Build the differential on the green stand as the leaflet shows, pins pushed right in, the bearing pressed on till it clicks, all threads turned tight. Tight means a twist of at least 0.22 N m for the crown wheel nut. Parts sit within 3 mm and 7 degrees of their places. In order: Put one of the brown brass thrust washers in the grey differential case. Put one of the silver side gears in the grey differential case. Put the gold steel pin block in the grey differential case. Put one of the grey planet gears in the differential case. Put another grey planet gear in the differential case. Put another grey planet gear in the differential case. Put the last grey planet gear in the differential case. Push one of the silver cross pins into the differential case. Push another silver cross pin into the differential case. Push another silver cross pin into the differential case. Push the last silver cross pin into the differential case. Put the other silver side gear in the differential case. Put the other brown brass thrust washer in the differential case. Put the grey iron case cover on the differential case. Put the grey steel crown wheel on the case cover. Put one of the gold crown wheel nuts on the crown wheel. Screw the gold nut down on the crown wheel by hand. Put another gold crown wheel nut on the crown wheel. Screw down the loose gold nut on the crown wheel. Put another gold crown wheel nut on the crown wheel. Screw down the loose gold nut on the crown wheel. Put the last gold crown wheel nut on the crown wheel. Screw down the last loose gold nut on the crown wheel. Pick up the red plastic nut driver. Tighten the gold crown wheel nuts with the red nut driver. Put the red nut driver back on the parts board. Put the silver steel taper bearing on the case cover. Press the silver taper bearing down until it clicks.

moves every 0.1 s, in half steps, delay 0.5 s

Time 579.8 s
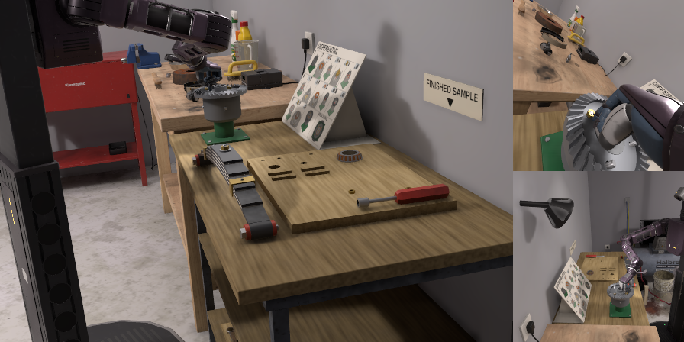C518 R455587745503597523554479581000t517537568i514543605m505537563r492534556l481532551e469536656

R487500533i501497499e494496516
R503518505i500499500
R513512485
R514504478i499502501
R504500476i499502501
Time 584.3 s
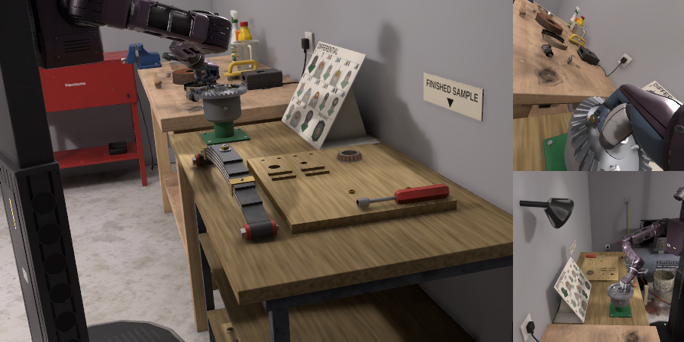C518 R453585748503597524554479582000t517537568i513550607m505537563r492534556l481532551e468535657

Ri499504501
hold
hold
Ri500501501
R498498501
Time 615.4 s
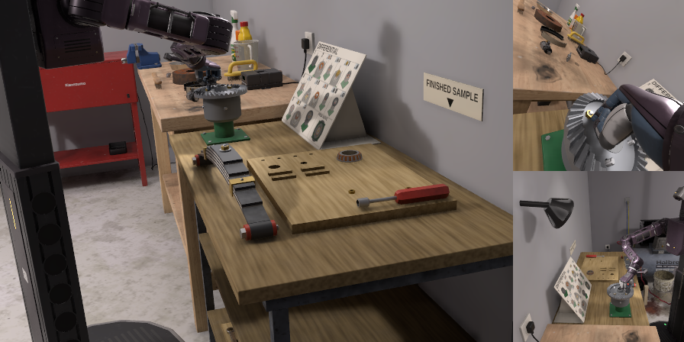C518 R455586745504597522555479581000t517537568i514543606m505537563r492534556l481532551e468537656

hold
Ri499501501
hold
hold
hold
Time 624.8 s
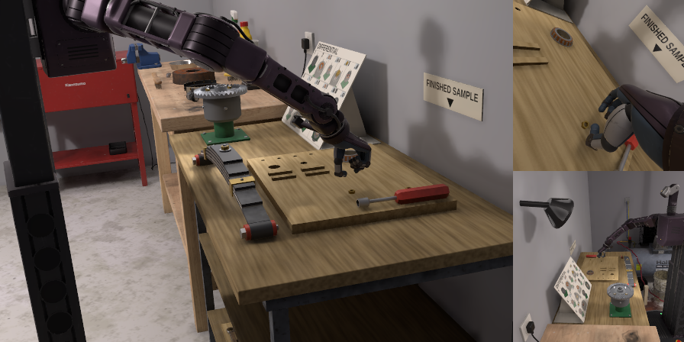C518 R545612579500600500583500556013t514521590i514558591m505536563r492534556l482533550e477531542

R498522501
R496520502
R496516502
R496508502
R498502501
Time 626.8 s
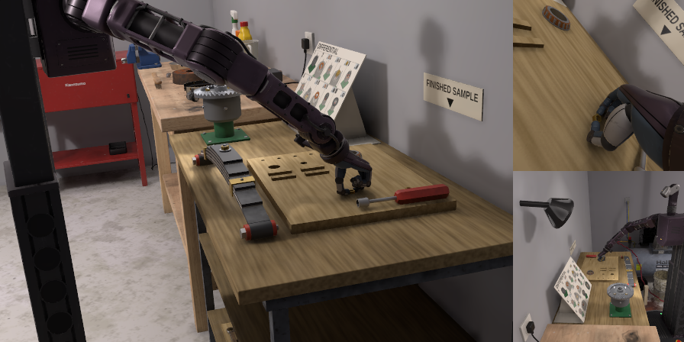C518 R546623579501600500587499549006t514524591i515549591m505536563r492534556l482533550e478538547

R496478502i501495498r500500498e506476495
R496470502t500504499m500500497r500500498l500500498e504472489
R496460506e502466486
R489456523m500500497r500500498l500500498
R482454542500496500500
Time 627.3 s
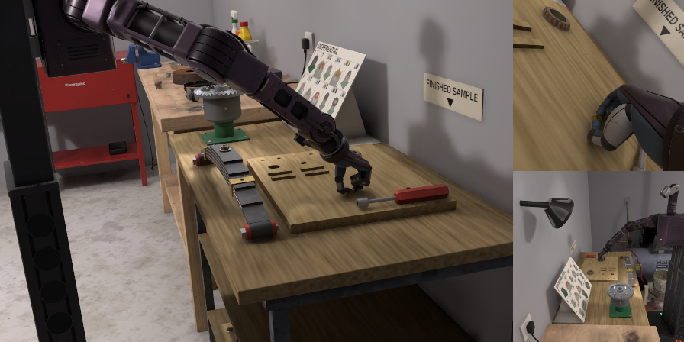C518 R545622579500600500587500549003t515527590i515549591m505537559r492534553l482533547e478536546

R470454568500494500500
R464452586500492500500t500505498m500501499r500501498l500501499
R460450597500492500500
R460448601500492500500
R461448603500492500500
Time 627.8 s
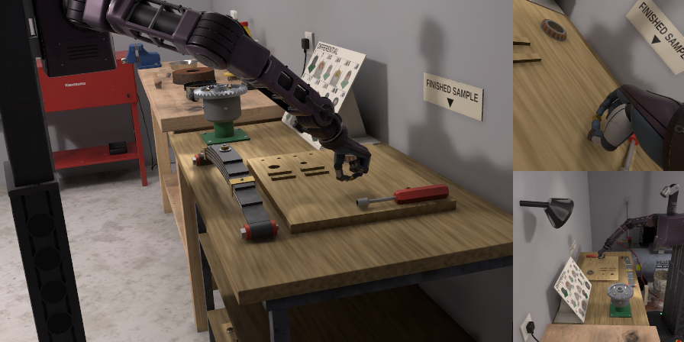C518 R544613581500600500587500549003t515527590i515549591m505537555r492534550l482533545e479527544

R460450601500492500500e518488529
R460450601500492500500m500500499r499501499l500501499e522486536
R459450600501492502500e524484542
R462452596501492502500
R466456587500492500500
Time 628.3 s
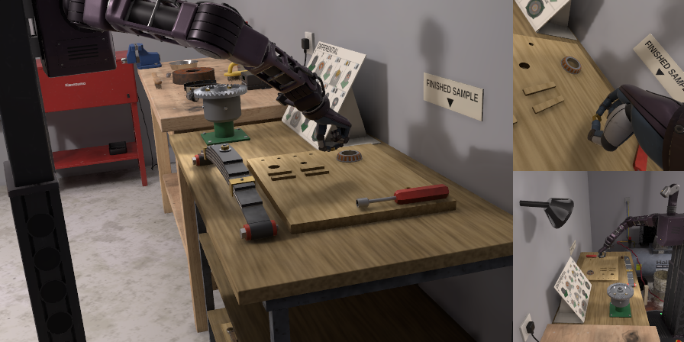C518 R536601604501600500584499555004t514527590i515549591m505537553r492534548l482534544e480525545

R474466566500494500500
R481478544500496500500
R489488523
hold
hold
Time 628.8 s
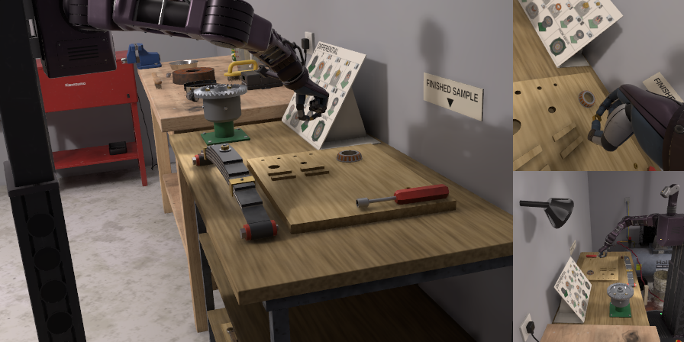C518 R526588629500600500580500560004t514527590i515549591m505537552r491535547l482535543e486521556

hold
hold
hold
hold
R497500499
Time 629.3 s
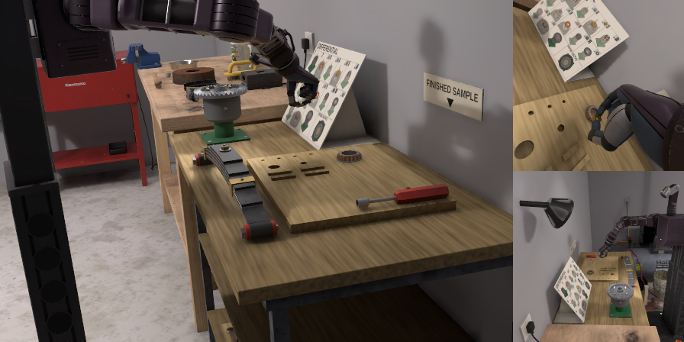C518 R523584637500600500578500562003t514527590i515549591m505537552r491535547l482535543e488521560

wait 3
B502504505
B506515519
B511529538
B515539551
B516539552
B513532543
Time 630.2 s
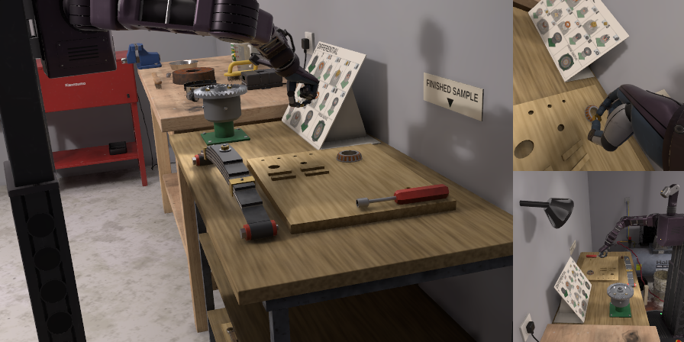C518 R523585637500600500578500562003t514527590i515549591m505537552r491535547l482535543e487521560

B507518524
hold
hold
hold
hold
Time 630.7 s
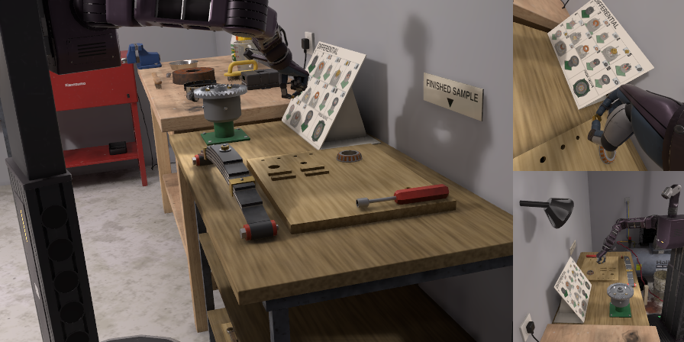C518 R518585671500600500569500572003t514527590i515549591m505537552r491535547l482535543e493521589

hold
hold
hold
hold
R487498515500498500500
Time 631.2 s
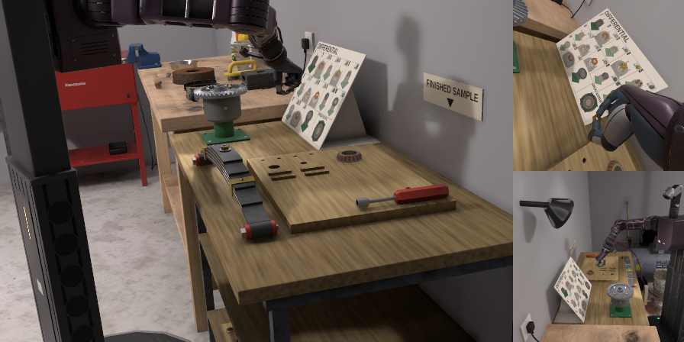C518 R516584679500600501566499575003t514527590i515549591m505537552r491535547l482535543e494521598

R475498536500496500500
R462498560500494500500
R455500577500494500500
R447500588500492500500e500508578
R442500592499492498500e495506587
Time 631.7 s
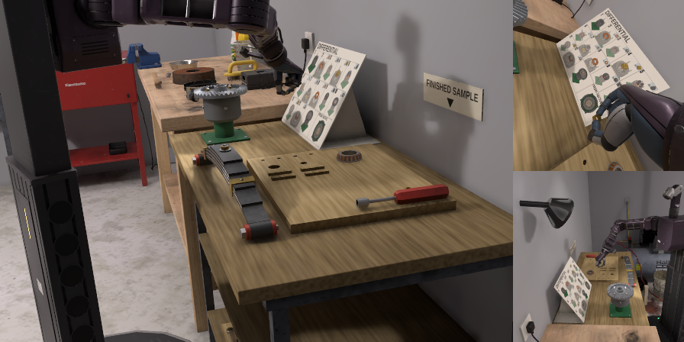C518 R515585680500600500566500575003t514527590i515549591m505537552r491535547l482535543e494521599

R441498595499492498500e490504589
R439498596500492500500e483508590
R439498596502490499500e478508588
R442498592502490499500e473508586
R446498586500492500500e468506582
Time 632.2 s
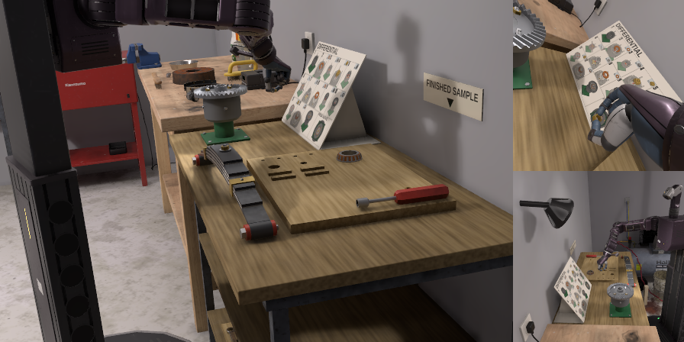C518 R505585698500600500562500579003t514527590i515549591m505537552r491535547l482535543e494523616

R450498577500494500500e468504571
R462498558502494499500
R473498540
R485498520
hold
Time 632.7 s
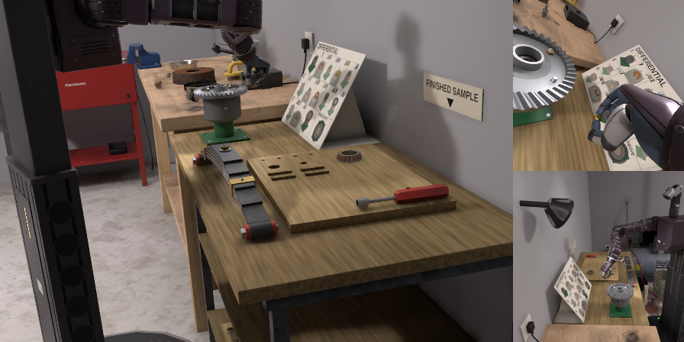C518 R491584722500600500555500583003t514527590i515549591m505537552r491535547l482535543e488525639

R499498498500500500500
hold
hold
hold
hold
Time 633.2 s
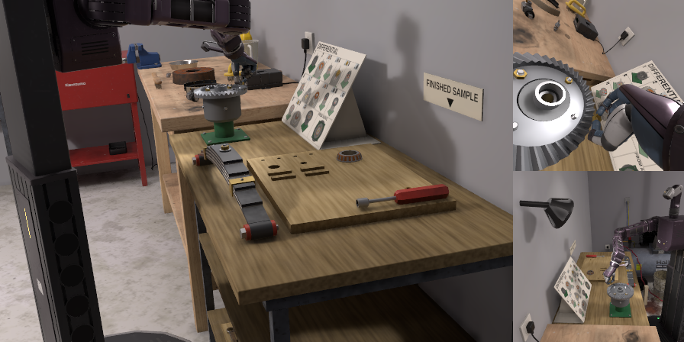C518 R483584734500600500553500585003t514527590i515549591m505537552r491535547l482535543e483526648

hold
R486502502502500499500
R472506507505500497500
R464508508507500497500
R464508508507500497500
R476510505
R486510502
hold
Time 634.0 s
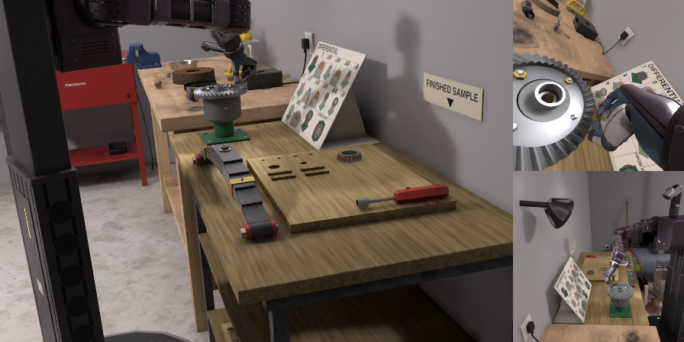C518 R482585734500600501553499585003t514527590i515549591m505537552r491535547l482535543e483527648

R497502499
hold
hold
R497500499
R498502501
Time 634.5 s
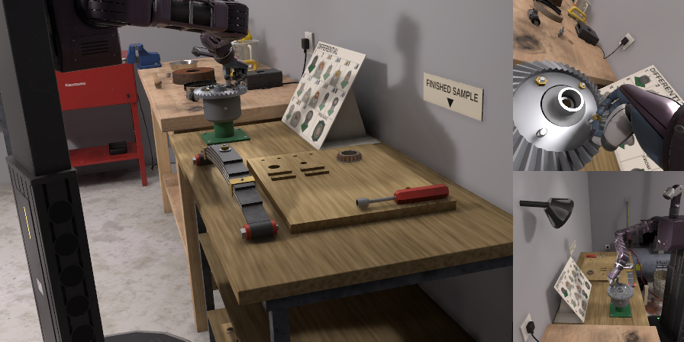C518 R477587735502600505553495585003t514527590i515549591m505537552r491535547l482535543e482529649

R498504501
R498504501
R496504500
hold
R496502500
R497504499
hold
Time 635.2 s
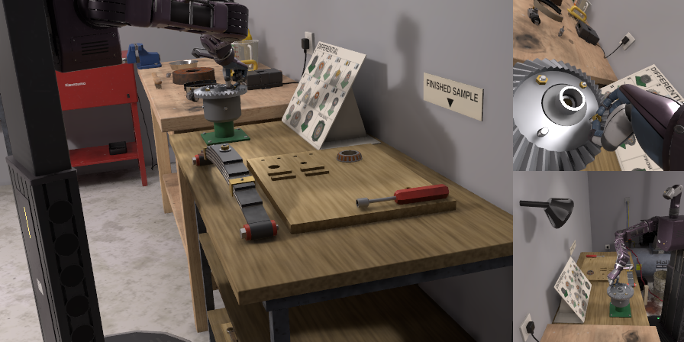C518 R477588735502600505553495585003t514527590i515549591m505537552r491535547l482535543e481530649

R499506498
hold
R499508498
Rt500504499i501494497r500501500
hold
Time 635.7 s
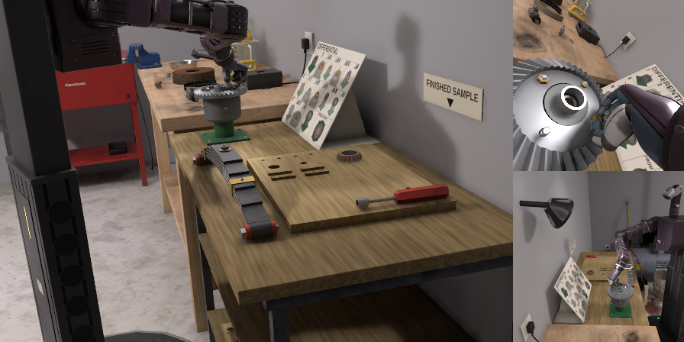C518 R476588735502600505553495585003t514527590i515549592m505537552r491535547l482535543e481530649

hold
hold
hold
hold
Rt500502499i501497498
Rt500501500i500499500
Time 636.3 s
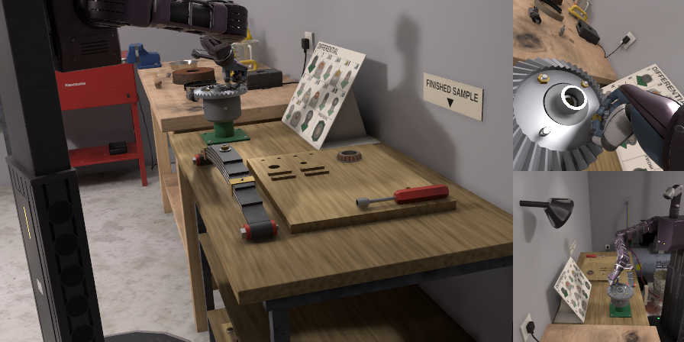C518 R476589735502600505553495585003t514528590i515549592m505537552r491536547l482535543e481530649

Rt500498500i500502500
Rt500495500i499504500
Rt499493501i499507500m500499502r500500501l500500501
Rt499492501i499506499m500499506r500499504l501497503
R499508498t499492502i500504500m500498506r500499503l500499503
Rt498493502i500501500m500499506r500498505l500498505
R500498496t498493501m500500505r500500503l500500504
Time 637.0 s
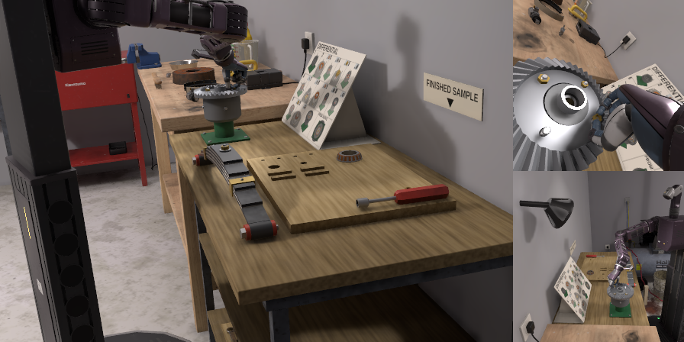C518 R476589736502600505553495585004t515528589i515552592m505537552r491536547l482535543e481530649

R501480493t497494501i500499500
R501468493502498499500t496494501m500501502r500500502e510474497
R498462496t498500500l501500501e508474498
R498470501t500504500e504482500
Rr500500501
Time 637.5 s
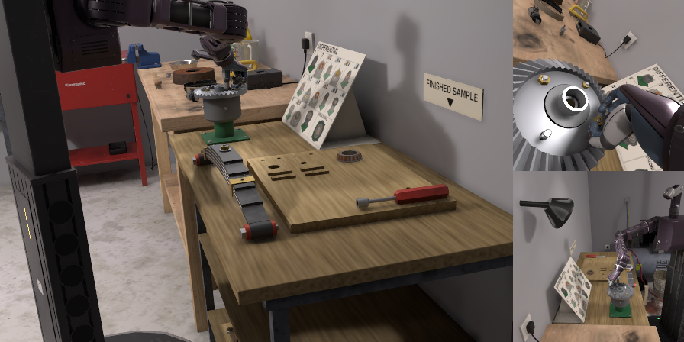C518 R476589736502600504553495585011t516522590i514557592m505535560r491534552l482533548e481530650

Rt501504500l500500501
hold
hold
Rt504502500i499503502m500500501r500499501
Rt521512502i499515507m500499513r500499506l500500501
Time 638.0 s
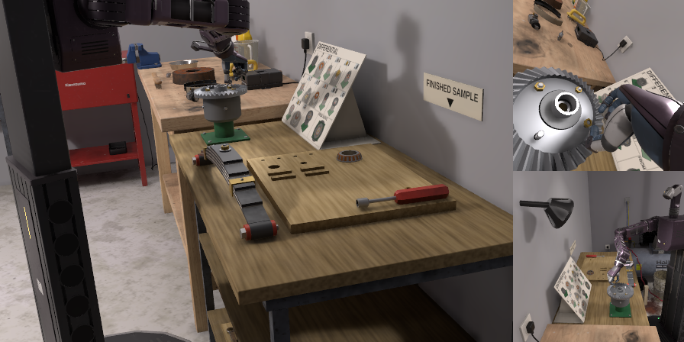C518 R477582735502600505552495585013t514520591i514556592m505536562r491534554l482533549e482526649

Rt536527496i501543504m498524538r499505527l500500513
Rt538542485i506552495m498568538r495540545l493518534
Rt521549473i506547483m499586515r494577529l486554531
Rt500544471i507526484m501569491r495579504l484565512
Rt490527481i505511491l488551493
Rt491511493i502500501m500508494l496522489
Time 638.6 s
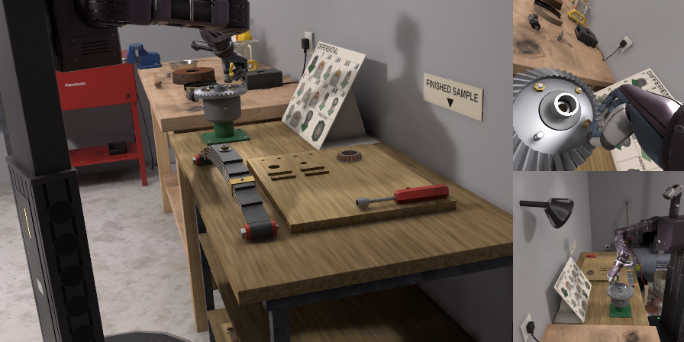C518 R477582735502600505552495585010t525527593i513565597m505535569r492533558l482533551e482526649

Rt496495505i496480516m499485509r500497502l499505496
Rt495482511i492453525m499444512r502462514l502483509
Rt487470511i493432519m501419486r505427498l510449505
Rt476462503i497440507m502432465r506426468l514437483
Rt475467497i500465499m502465462r504454457l512453468
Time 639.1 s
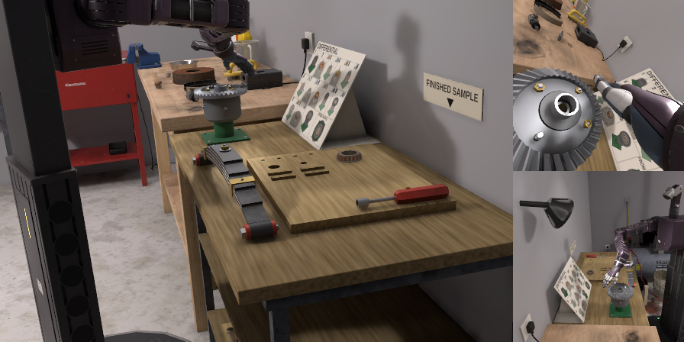C518 R477582735502600505552495585024t553584563i521619583m504622592r486612590l467593581e482526649

Rt482477494i501487498r502486468l507481470
Rt490489496i500496499l504497486
Rt497497498m500500496r500500496l501499495
R501500497506500499500t498498499i500496499l500500496
R507502497517502498500
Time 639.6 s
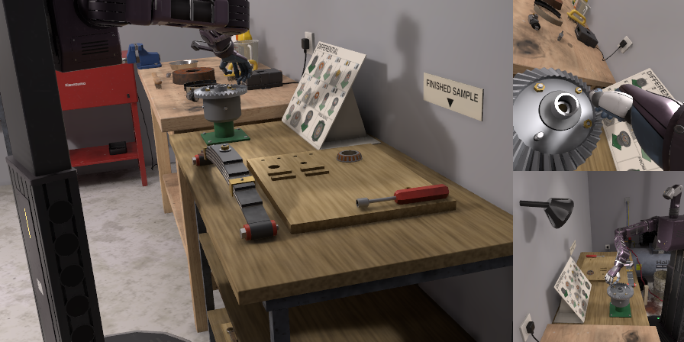C518 R477582735502600505552495585000t532554573i514550607m504540577r491539578l476540576e482526649

R513504494524502499500
R514504493524502499500
R508502494518500500500
R503500496509500500500
R498500501
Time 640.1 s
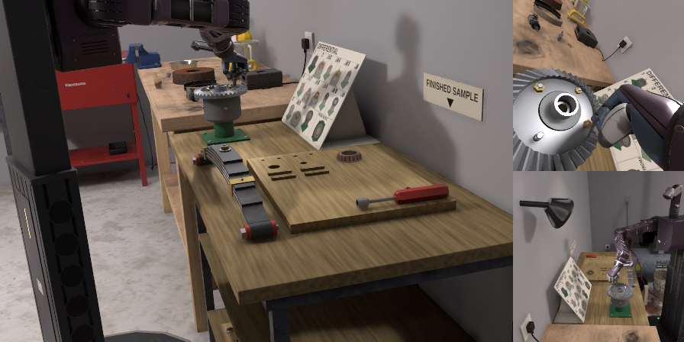C518 R477582735502600508552492585000t518538568i514542605m505537563r492534556l481532552e483527647

hold
hold
hold
hold
hold
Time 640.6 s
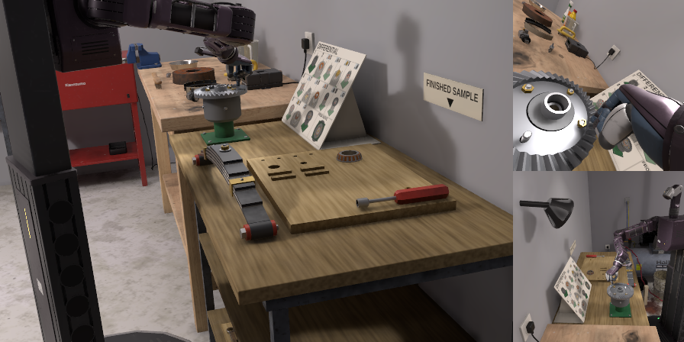C518 R480583734502597523553479582000t518537568i514540605m505537563r492534556l481532551e485532641

R489500492
R481502484
R478504482
R481506484
R485514492
R487522502
R487518511e492506515
